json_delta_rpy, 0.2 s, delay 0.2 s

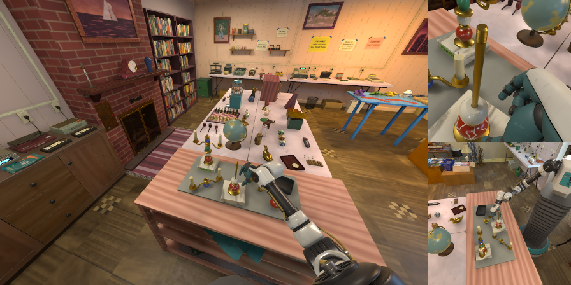R 507 -382 928, 14 38 -91, 94 -34 0, 39, tips 15 9 124, 15 84 126, 6 43 74, -10 40 66, -21 39 59. Base. Camera 73 -39 1556, 75 -31 -58, -38 -93 0

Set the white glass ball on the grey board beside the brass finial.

{"arm": {"position": {"x": 1.5, "y": 4.5, "z": -1.3}, "grip": 0.17, "thumb": {"thumb_x": 0.0, "thumb_y": 3.6, "thumb_z": 0.1}, "index": {"index_x": 0.0, "index_y": -6.7, "index_z": 0.1}}}
